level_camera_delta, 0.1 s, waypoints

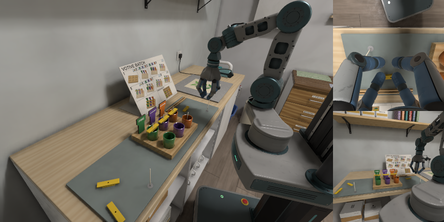R 242 377 814, -1 100 -2, -98 -2 -22, 26, tips 0 -22 157, 22 0 157, 0 22 157, -22 0 157. Camera 520, 2 52 86, 100 -5 0

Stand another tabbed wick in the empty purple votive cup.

R515502522498500502501t500499500i500500500m500500500r500500499
